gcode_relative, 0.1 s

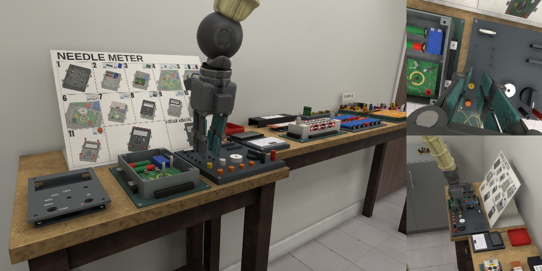R 614 -218 47, 16 -6 -99, -40 -92 0, 20. Camera 268 216 219, 61 -75 -26, -77 -64 2

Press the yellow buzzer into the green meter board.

G91 G1 X-0.1 Y0.1 Z-5.9
